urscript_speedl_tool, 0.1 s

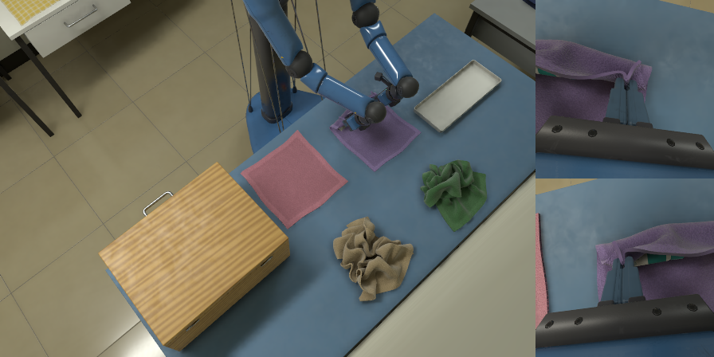R 210 1550 981, -33 86 39, 76 1 65, 4. L 335 1550 1083, -33 86 39, 76 0 65, 5. Base. Camera 2425, -6 90 43, 100 7 0

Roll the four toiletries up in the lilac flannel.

speedl(in_tool([-0.006, 0.001, -0.004, -0.02, 0.03, 0.02]), a=5) # right
rq_move(255) # right
speedl(in_tool([-0.008, -0.001, -0.004, 0.00, 0.06, -0.01]), a=5) # left
rq_move(236) # left
set_base([0.000, 0.000, 0.00])
